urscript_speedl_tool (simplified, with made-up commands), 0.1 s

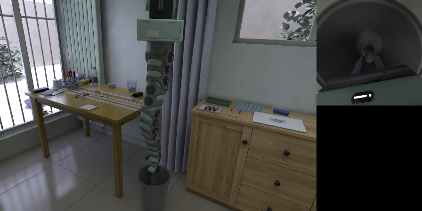R 7 1102 1285, 1 100 0, 48 -1 88, 30. Base. Camera 1333, 1 34 94, 100 -4 0

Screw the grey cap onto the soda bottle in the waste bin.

speedl(in_tool([0.002, -0.010, 0.022, 0.02, -0.01, 0.75]), a=5)
rq_move(254)
set_base([0.000, 0.000, 0.00])
